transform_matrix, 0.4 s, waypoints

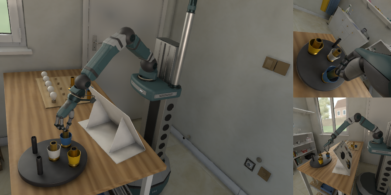R 675 286 136, 0 0 -100, 92 40 0, 3, tips 16 39 122, 21 57 124, 4 58 124. Base. Camera 869 1206 796, -51 -74 -44, -85 50 14
matrix: -0.403 0.915 0.002 0.675 0.915 0.403 0.000 0.286 -0.001 0.002 -1.000 0.136; gripper: 0.003; thumb: 0.016 0.039 0.122; index: 0.021 0.057 0.124; middle: 0.004 0.058 0.124
base: 0.000 0.000 0.000

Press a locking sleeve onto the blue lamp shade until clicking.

matrix: -0.404 0.915 0.001 0.675 0.915 0.404 0.001 0.286 0.000 0.002 -1.000 0.119; gripper: 0.013; thumb: 0.016 0.032 0.124; index: 0.021 0.061 0.125; middle: 0.004 0.061 0.125
